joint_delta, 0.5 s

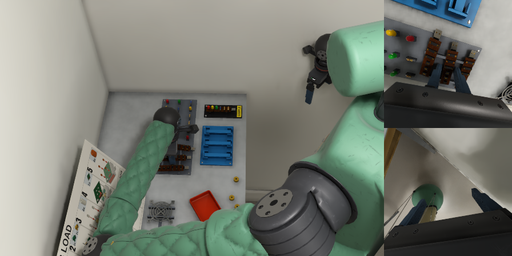R joints -19 28 16 131 35 -113 7, 424 -465 978, 1 1 -100, 1 -100 -1, 110. L joints 48 29 -78 98 52 -85 109, 673 28 876, 0 0 -100, -67 74 0, 30. Torso joints 923. Base. Camera -105 630 2359, 44 -40 -80, -73 -68 -6

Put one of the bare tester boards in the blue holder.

L499499499497499501499492 B500500500
